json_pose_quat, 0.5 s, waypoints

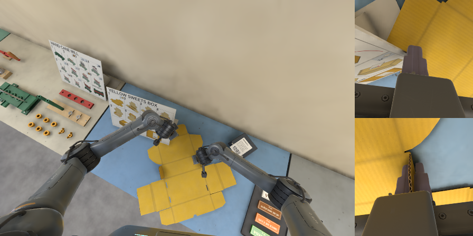R 309 -119 18, 2 0 -100, 36 -93 1, 7. L 440 56 140, 24 -11 -96, -75 -65 -11, 0. Base. Camera 216 6 943, 36 4 -93, 10 -99 0
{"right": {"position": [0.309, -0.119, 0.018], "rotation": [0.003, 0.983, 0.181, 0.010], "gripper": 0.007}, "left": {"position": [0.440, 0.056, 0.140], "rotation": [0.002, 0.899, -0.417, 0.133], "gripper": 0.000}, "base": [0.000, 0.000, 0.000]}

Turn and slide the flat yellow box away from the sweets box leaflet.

{"right": {"position": [0.309, -0.121, 0.017], "rotation": [0.003, 0.984, 0.180, 0.010], "gripper": 0.000}, "left": {"position": [0.440, 0.058, 0.140]}}
